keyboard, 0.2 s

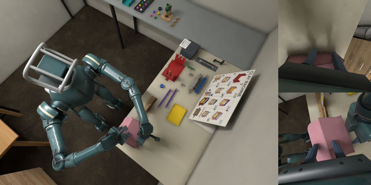R -154 969 83, 23 90 36, 81 3 -59, 48. L -42 1058 22, -16 94 -30, -56 -33 -76, 50. Base. Camera 1949, -6 94 33, 100 6 0

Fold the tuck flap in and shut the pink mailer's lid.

-
